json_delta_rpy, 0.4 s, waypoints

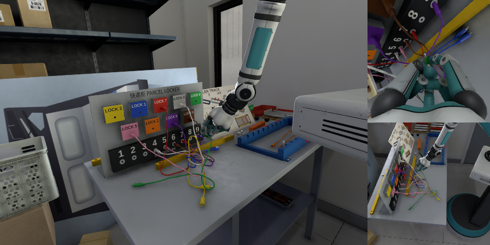R 604 224 109, 48 43 -77, -79 -18 -59, 25, tips 0 16 122, 11 -1 145, -15 -21 75, 12 -15 97, -13 -2 146. Base. Camera -130 504 386, 94 -23 -27, -26 -96 -7

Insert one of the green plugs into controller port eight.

{"arm": {"position": {"x": 64.7, "y": 11.2, "z": -37.1}, "rotation": {"roll": 0.2, "pitch": -0.5, "yaw": -0.4}, "grip": 0.20, "thumb": {"thumb_x": 0.0, "thumb_y": 12.0, "thumb_z": -20.9}, "index": {"index_x": -15.3, "index_y": 1.5, "index_z": -8.9}, "middle": {"middle_x": 2.3, "middle_y": 2.6, "middle_z": 15.9}, "ring": {"ring_x": 0.0, "ring_y": -2.0, "ring_z": -4.5}, "little": {"little_x": 14.8, "little_y": 1.5, "little_z": -7.6}}}
